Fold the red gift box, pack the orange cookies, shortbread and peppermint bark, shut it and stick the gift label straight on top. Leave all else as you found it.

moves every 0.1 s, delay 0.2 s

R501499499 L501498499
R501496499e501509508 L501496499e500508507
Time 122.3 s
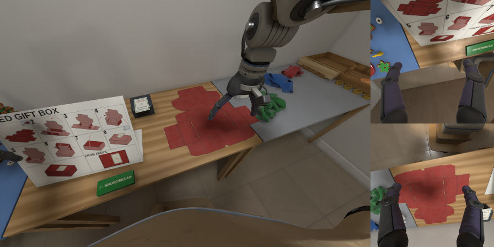C551 R539575321500600500401500488126t500426646i500574647e587494296 L365581284500600500599500512126t500575646i500426647e417495282 E493551

R501491498e502514515 L501490499e499516515
R501486499e502506512 L501486499e497515517
R501487499e499496506 L501487499e497506510
hold
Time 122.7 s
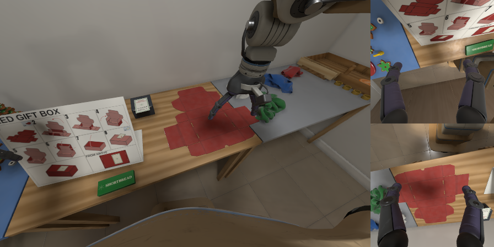C551 R539575321500600500401500488126t500426646i500574647e587498299 L364580284500600500599500512126t500575646i500426647e417500285 E493551

hold
hold
hold
L501498499
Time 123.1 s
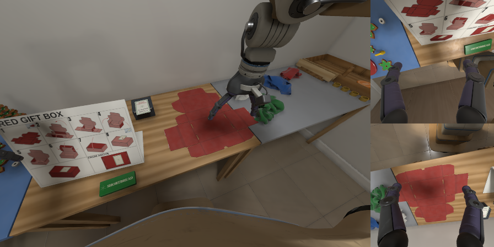C551 R539575321500600500401500488126t500426646i500574647e588500300 L364581284500600500599500512126t500575646i500426647e417504288 E493551

B500497501
B499489504
B497478509
B496467513
B495457516
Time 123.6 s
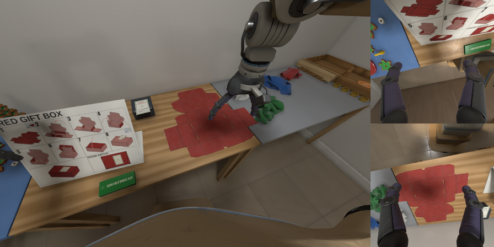C551 R539575321500600500401500488126t500426646i500574647e589500300 L365581284501600500599500512126t500575646i500426647e418504287 E493551

B495448520
B494440523
B494435525
B493431526
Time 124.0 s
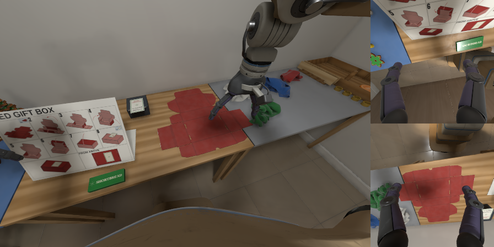C551 R539575321500600500401500488126t500426646i500574647e589500300 L365581284500600500599500512126t500575646i500426647e418504288 E493551

B493429527
B493431526
B493434525
B494439524
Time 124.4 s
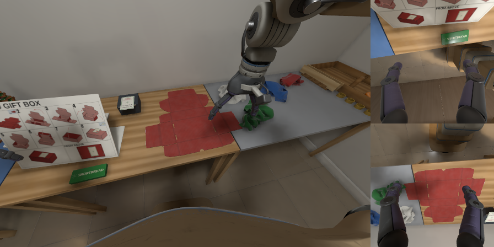C551 R539575321500600500401500488126t500426646i500574647e588500300 L365581284500600500599500512126t500575646i500426647e417504287 E493551

B495445521
B495452518
B495462514
B497473511
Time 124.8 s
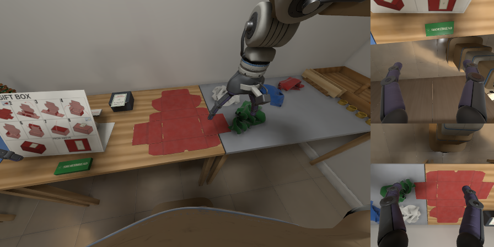C551 R539575321500600500401500488126t500426646i500574647e587500301 L364581284500600500599500512126t500575646i500426647e416504287 E493551

B498484506
hold
hold
hold
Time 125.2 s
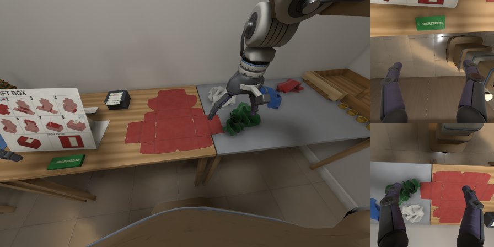C551 R538575321500600500401500488126t500426646i500574647e586500301 L364580284500600500599500512126t500575646i500426647e415504287 E493551

hold
hold
hold
hold
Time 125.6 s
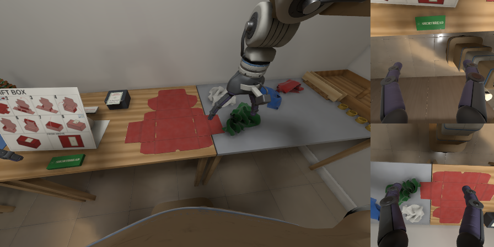C551 R539575321500600500401500488126t500426646i500574647e588500300 L365581284500600500599500512126t500575646i500426647e417504287 E493551

hold
L500499499
L496500501501498502500
L488502504503495506500
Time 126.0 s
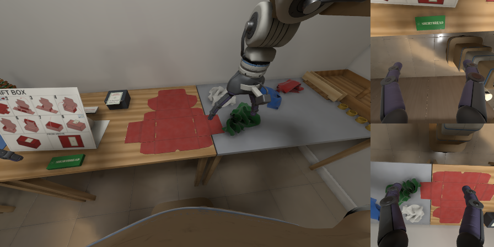C551 R539575321500600500401500488126t500426646i500574647e588500300 L364581284500600500599500512126t500575646i500426647e417504287 E493551

L478504508505492510500
L467505511507489514500
L456505515510487519500
L447502517513486523500
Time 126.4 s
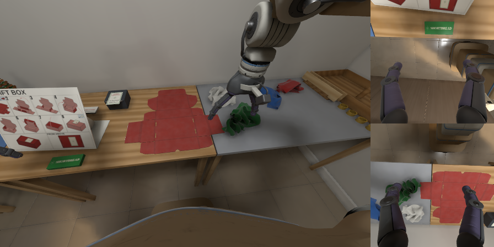C551 R539575321500600500401500488126t500426646i500574647e587500300 L357582287490599504598509520126t500575646i500426647e416505288 E493551

L440496520516487527500e501525510
L438488522519490529500e501529511
L439479526522493531500e501530510
L444470530524498532500e502531509
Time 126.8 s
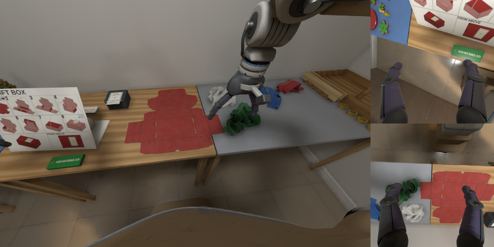C551 R539575321500600500401500488126t500426646i500574647e588499300 L334582295458589517585532542126t500575646i500426647e415512291 E493551

L455463534525505531500e503535508
L470459539525512529500e503538507
L486459544525519527500e503539505
L504463546522524522500e503536504
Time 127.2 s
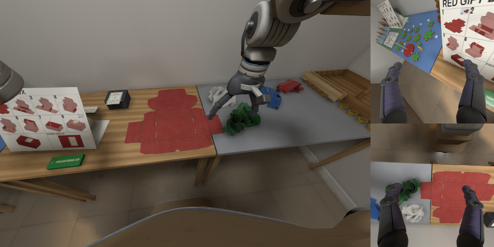C551 R539575321500600500401500488126t500426646i500574647e588500300 L312570309428556541568547555126t500575646i500426647e415523294 E493551

L515464539519527518500e499536501
L517459527515528516500e491534498
L519460516509528513500e484530493
L523470508501527508500e480522492
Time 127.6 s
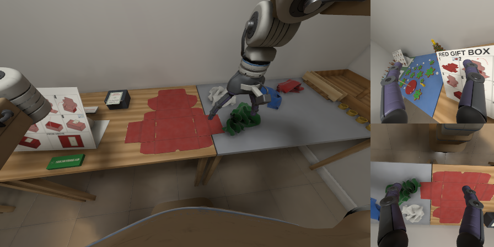C551 R539575321500600500401500488126t500426646i500574647e588499300 L313554327437520575572552547126t500575646i500426647e415538295 E493551

L527486504495525503500e481516492
L527500502490521500500e484513493
L525509499488517498500e487512493
L521511497488513498500e489508494
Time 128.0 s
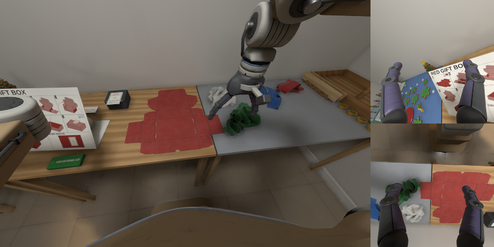C551 R539575321500600500401500488126t500426646i500574647e588499300 L323545332465517592579558519126t500575646i500426647e408550293 E493551

L515509496491509498500
L508506496494505499500
L504501497
hold
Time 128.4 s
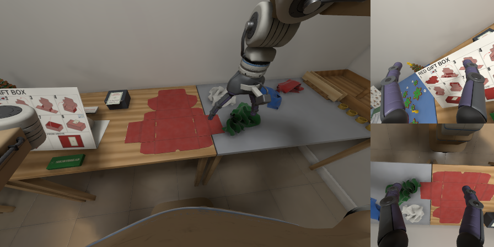C551 R539575321500600500401500488126t500426646i500574647e588499300 L330550331480532593582557498126t500575646i500426647e404554290 E493551

hold
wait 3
L502497499
L503496498
hold
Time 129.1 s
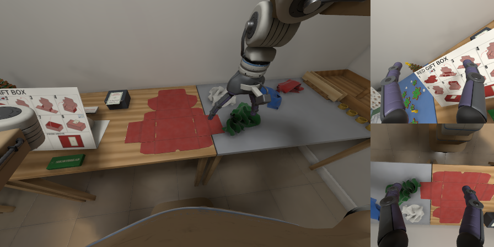C551 R539575321500600500401500488126t500426646i500574647e588499300 L331551331481534592582557496126t500575646i500426647e403555290 E493551

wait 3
L502497500
L504493502499501502500
L507489505498503505500
L510485507497504507500
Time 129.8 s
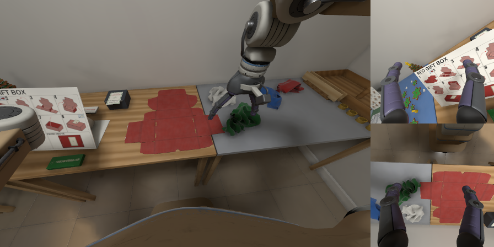C551 R539575321500600500401500488126t500426646i500574647e588499300 L331550331481534592582557496126t500575646i500426647e404555290 E493551

L513481510496506509500
L517478513495507510500
L521476516494509512500e500500500
L526475518493510514500e501502500
